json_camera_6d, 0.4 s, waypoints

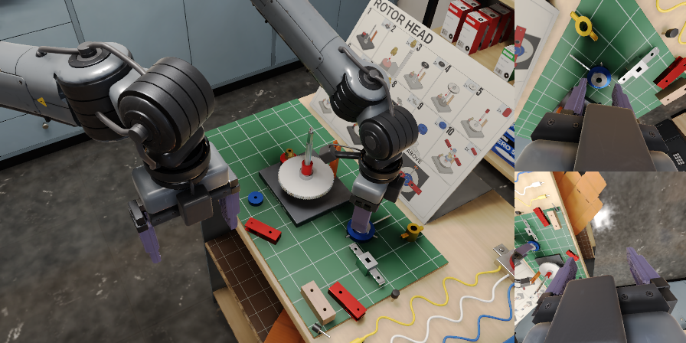R -82 76 589, 0 66 75, -88 36 -31, 94. L 202 80 873, 1 67 74, -52 64 -57, 48. Base. Camera 1619, 0 -66 -75
{"right": {"position": [-0.082, 0.076, 0.589], "rotation": [0.475, 0.659, -0.583, -0.880, 0.360, -0.311], "gripper": 0.094}, "left": {"position": [0.202, 0.080, 0.873], "rotation": [0.854, 0.384, -0.352, -0.521, 0.637, -0.569], "gripper": 0.048}, "base": [0.000, 0.000, 0.000]}

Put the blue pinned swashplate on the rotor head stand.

{"right": {"position": [-0.082, 0.076, 0.589], "rotation": [0.475, 0.660, -0.582, -0.880, 0.360, -0.311], "gripper": 0.094}, "left": {"position": [0.203, 0.102, 0.902], "rotation": [0.848, 0.392, -0.356, -0.529, 0.642, -0.554], "gripper": 0.049}, "base": [0.000, 0.000, 0.000]}
